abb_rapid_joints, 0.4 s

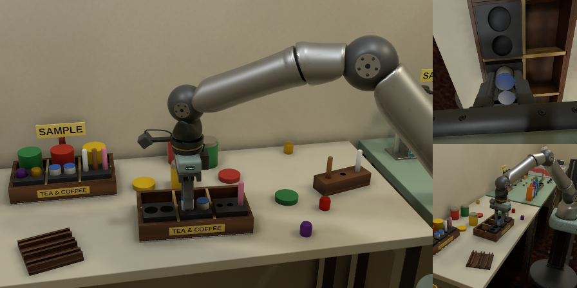R joints 45 40 18 77 -13 65 -22, 544 -341 897, 0 0 -100, -7 -100 0, 27. Torso joints 420. Camera 745 754 1573, -21 -87 -44, -97 23 2
MoveAbsJ [45.0,40.0,17.7,76.8,-12.6,65.1,-21.6], vmax, fine, tool0;
g_MoveTo 26.9;
Set_torso [420.0];

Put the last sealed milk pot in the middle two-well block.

MoveAbsJ [44.9,40.4,17.5,77.3,-12.7,64.2,-21.5], vmax, fine, tool0;
g_MoveTo 24.7;
